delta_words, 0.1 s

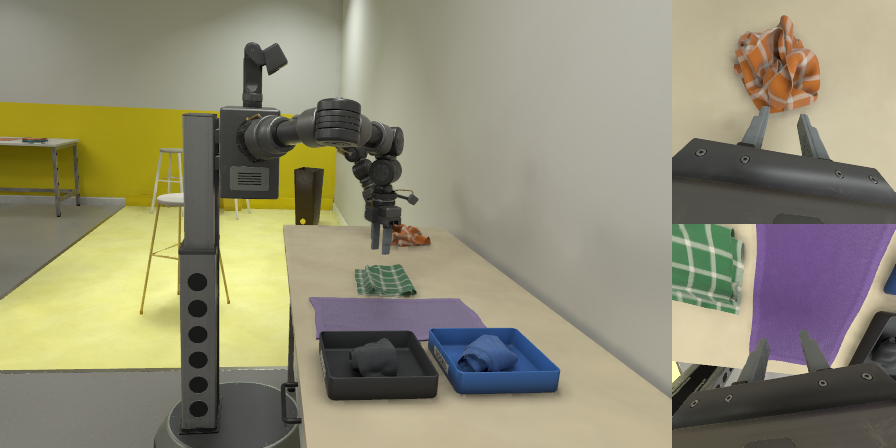R 138 382 1433, 0 100 1, 47 1 -88, 43. L 217 457 2245, 42 87 -26, -47 -4 -88, 40. Base. Camera 1385, 1 22 98, 100 -5 0

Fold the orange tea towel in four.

R down 1 tipaway 0 L left 3 down 12 away 6 tipaway 1 cw 8 tipright 1 B500500500
